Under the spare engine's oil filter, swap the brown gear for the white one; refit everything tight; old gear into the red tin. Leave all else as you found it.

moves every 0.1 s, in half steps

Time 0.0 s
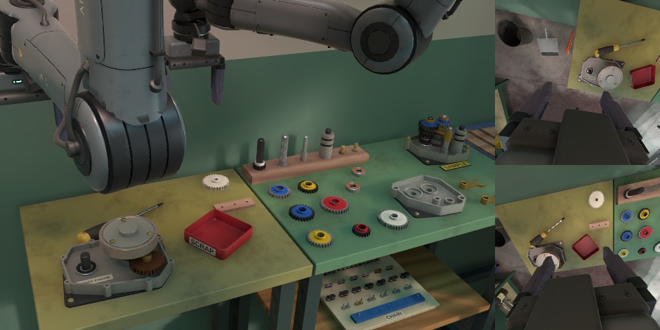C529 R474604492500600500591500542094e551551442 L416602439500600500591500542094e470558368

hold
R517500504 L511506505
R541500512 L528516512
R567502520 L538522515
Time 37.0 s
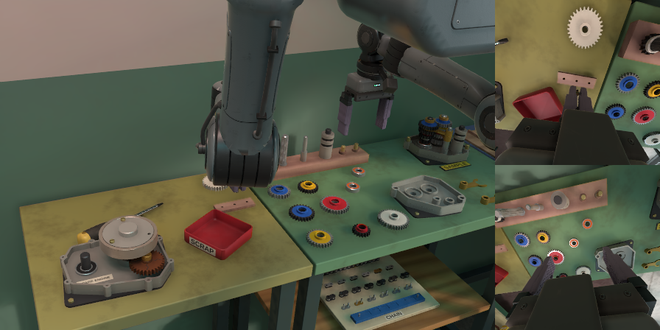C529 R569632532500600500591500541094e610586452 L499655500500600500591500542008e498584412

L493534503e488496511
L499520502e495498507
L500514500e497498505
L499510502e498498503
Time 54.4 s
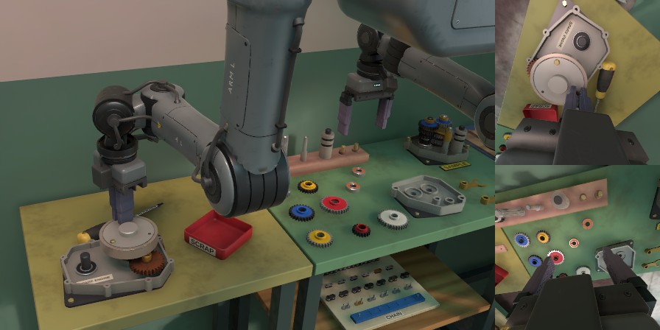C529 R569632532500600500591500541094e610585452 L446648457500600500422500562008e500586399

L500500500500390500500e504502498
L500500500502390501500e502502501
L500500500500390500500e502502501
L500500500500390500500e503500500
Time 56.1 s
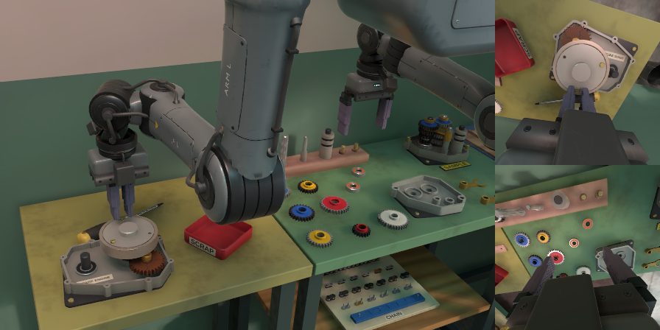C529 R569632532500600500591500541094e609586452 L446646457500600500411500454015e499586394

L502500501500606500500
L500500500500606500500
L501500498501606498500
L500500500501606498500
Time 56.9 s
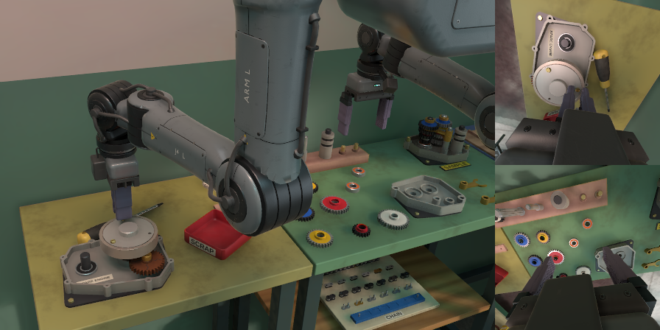C529 R569632532500600500591500541094e610586452 L446645457500600500469500595015e506586390

L500500500500606500500
L500500500500606500500
L500500500500606500500
L500500500500608500500
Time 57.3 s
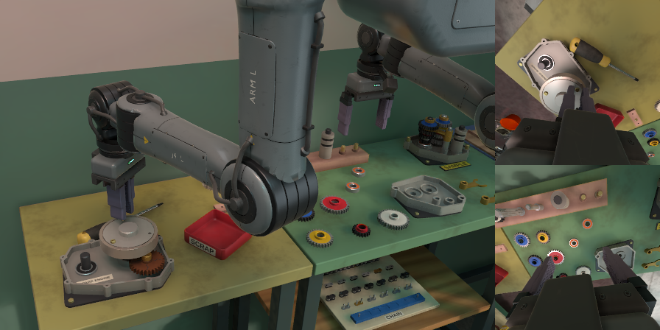C529 R569632532500600500591500541094e610586452 L446645457500600500539500592015e507586391

L500500500500608500500
L500500500500606500500
L500500500500606500500
L500500500500606500500
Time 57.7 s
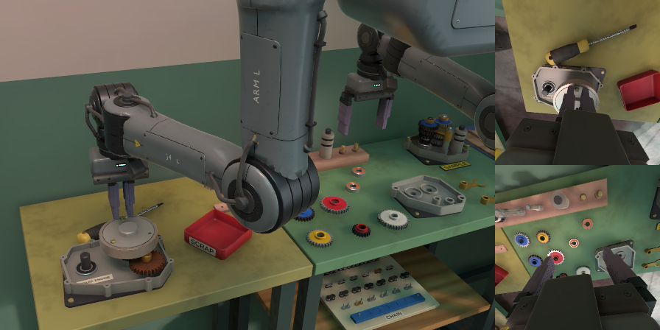C529 R569632532500600500591500541094e610586452 L446645457500600500597500525015e508586392

L500500500500606500500
L499500502500608500500e490502528
L500500500500608500500
L500498500500606500500
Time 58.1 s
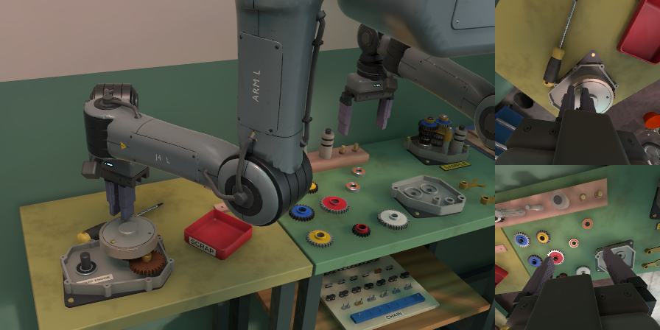C529 R569632532500600500591500541094e610586452 L446645457499600501584501446015e506586397

L501500498498606499500
L500500500498606499500
L499500502500606500500e489498512
L500500500500608500500e496498499
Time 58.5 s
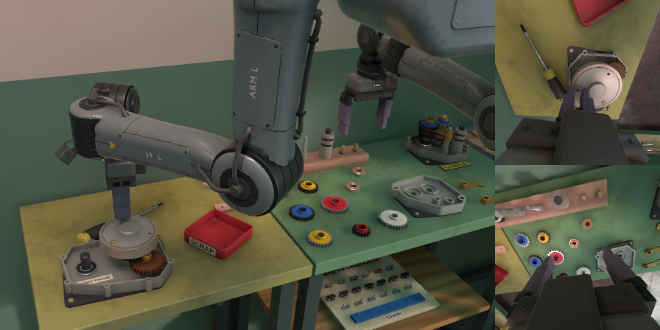C529 R569632532500600500591500541094e609586452 L446645457500600500519500402015e504586401

L501502498500608500500e498500499
L502502501500606500500e500502500
L500500500500606500500e502500501
L500498500500608500500e502500501
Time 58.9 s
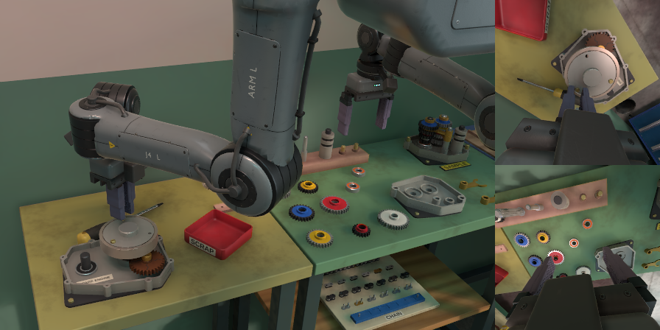C529 R569632532500600500591500541094e610586452 L446645457500600500441500419015e504586401

L500500500500608500500e499500502
L500502500500604500500
L500512500500586500500e480500493
L500520500500562500486
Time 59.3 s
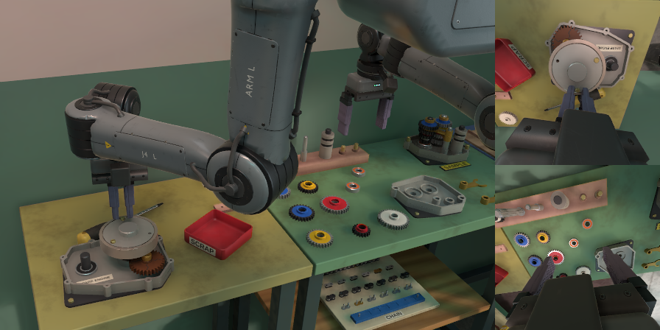C529 R569632532500600500591500541094e610586452 L446646457500600500402500481015e502586401

L500516497500532500500
L498504499500510500500
hold
hold
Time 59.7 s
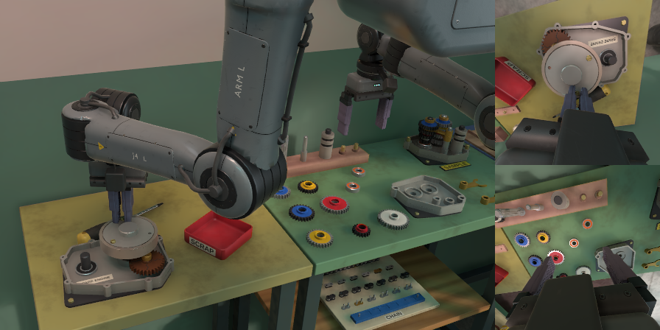C529 R569632532500600500591500541094e609586452 L446648457500600500400500496009e499586399

hold
L500500500500492500500
L500500500500454500500
L500500500500412500500
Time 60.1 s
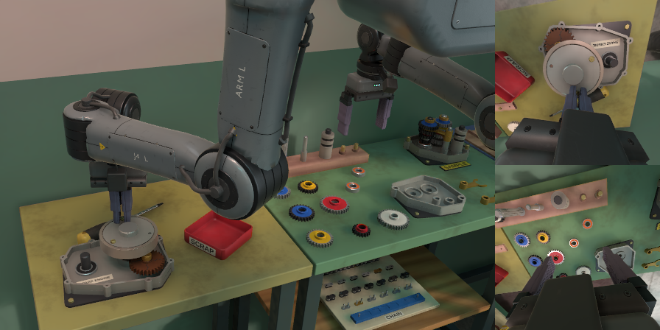C529 R569632532500600500591500541094e610586452 L446648457500600500402500481008e499586399

L502500501500394500500
L502500501500390500500
L500500500502390501500
L500500500502392501500
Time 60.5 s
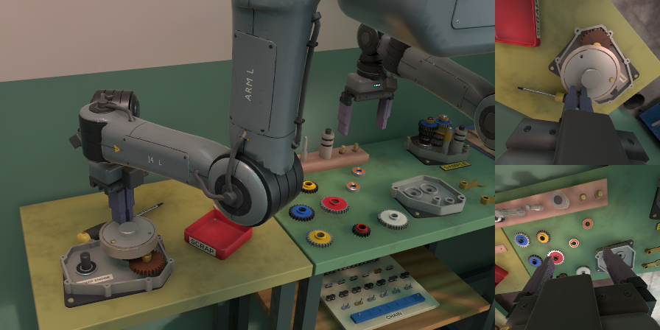C529 R569632532500600500591500541094e610586452 L446648457500600500439500421008e504586395

L500500500500392500500
L502500501500390500500
L502500501500390500500
L500500500500392500500
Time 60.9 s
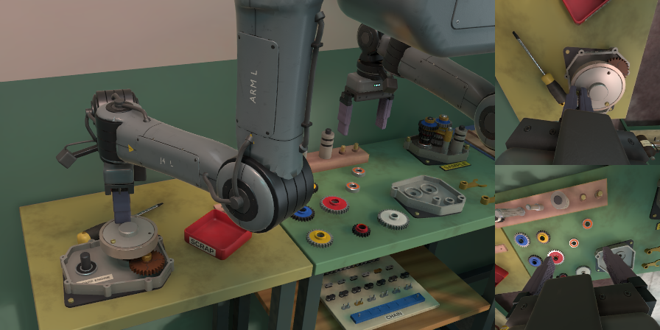C529 R569632532500600500591500541094e610586452 L446648457500600500528500404008e506586392

L500500500500392500500
L500500500500392500500
L500500500500390500500
L500500500500390500500
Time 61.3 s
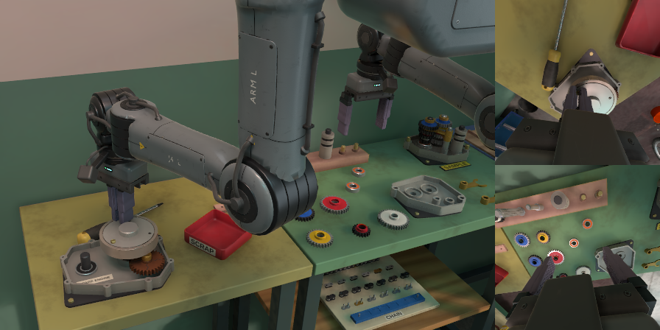C529 R569632532500600500591500541094e610586452 L446648457500600500585500447008e507586391

L500500500502390501500
L500500500500392500500
L500500500500392500500
L500500500500390500500
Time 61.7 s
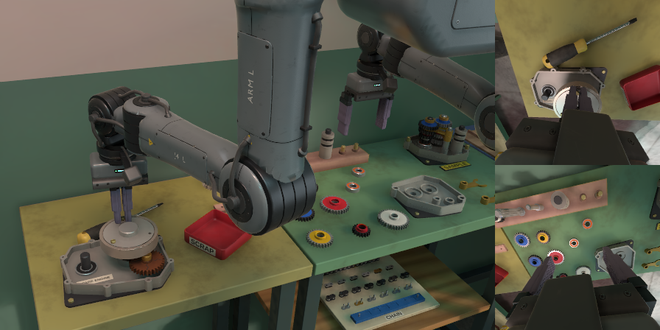C529 R569632532500600500591500541094e610586452 L446648457500600500593500537008e507586391

L500500500500390500500
L500500500500392500500
L500500500500392500500
L500500500500390500500e483500520
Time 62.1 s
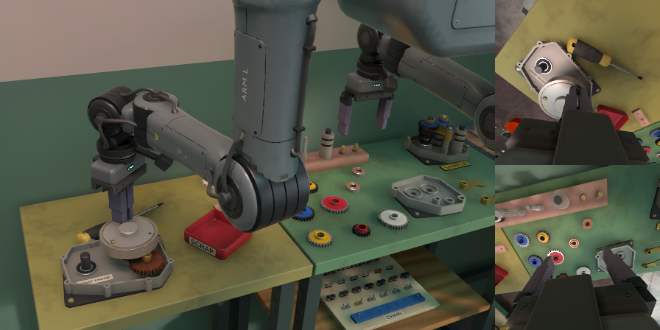C529 R569632532500600500591500541094e610586452 L446648457500600500534500594008e505586392

L500500500500392500500
L500500500500390500500
L500500500500390500500
L500500500500392500500
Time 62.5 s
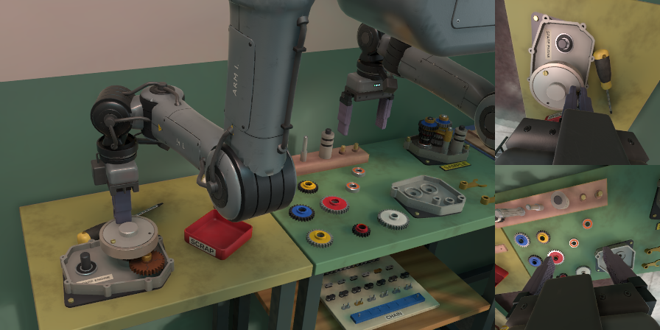C529 R569632532500600500591500541094e610585452 L446648457500600500453500588008e501586397

L500500500500392500500e493500510
L500500500501390498500e500502500
L500500500501390498500e502502501
L502500501500390500500e500500500
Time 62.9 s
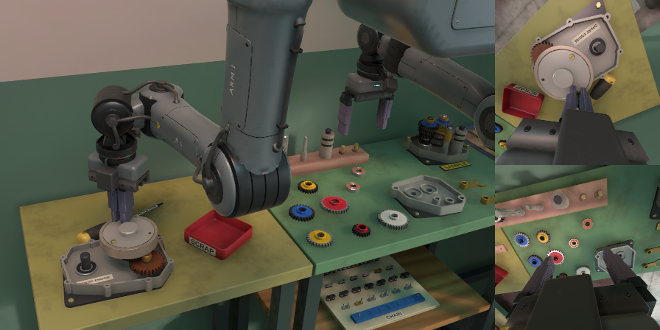C529 R569632532500600500591500541094e610586452 L446648457500600500406500535008e500586399

L502500501500390500500e501498498
L502500501500390500500e502500501
L500500500500392500500e500500500
L500500500500398500510e501500498
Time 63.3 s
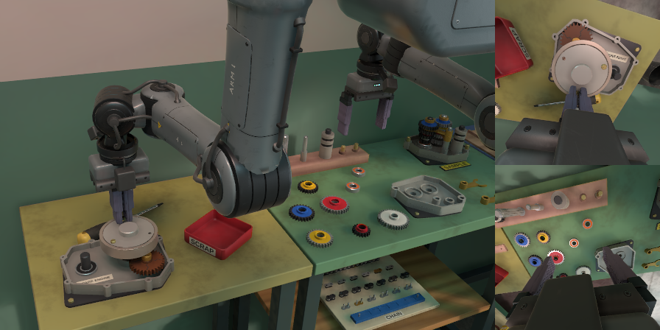C529 R569632532500600500591500541094e610586452 L446648457500600500416500445008e500586399

L500500500500436500507
L500500500500478500500
hold
hold
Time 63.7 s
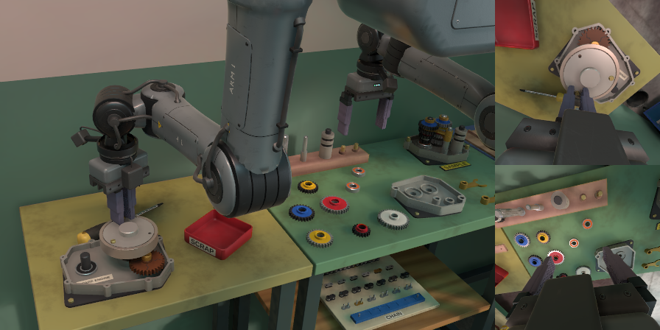C529 R569632532500600500591500541094e610586452 L446648457500600500435500424015e500586399

hold
hold
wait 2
L500490500500538500500
L500480500500578500500
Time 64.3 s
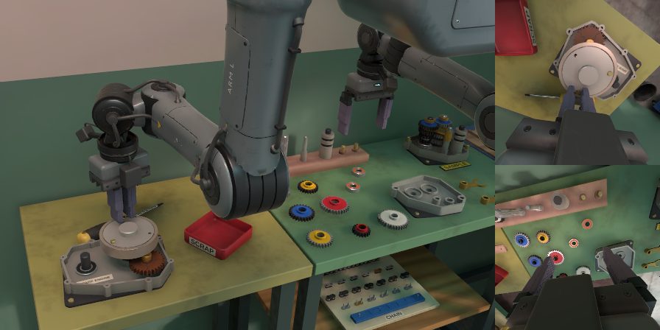C529 R569632532500600500591500541094e610586452 L446647457500600500421500438015e500586397

L498486499500596500500
L500494500500602500500
L502500501500604500500
L500500500500604500500
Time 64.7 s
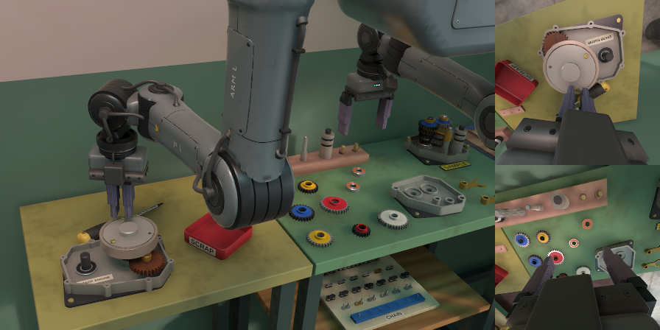C529 R569632532500600500591500541094e610586452 L446645457500600500401500511015e501586392

L500500500500604500500
L500500500500604500500
L500500500501604498500
L500500500501604498500
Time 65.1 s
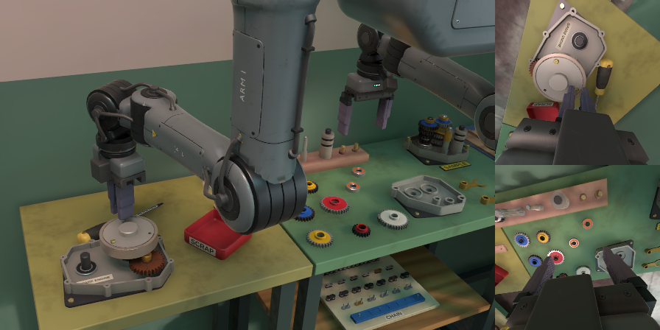C529 R569632532500600500591500541094e610586452 L446645457500600500439500579015e504586391

L500500500500604500500
L500500500500604500500
L500500500500602500500
L500500500502604501500
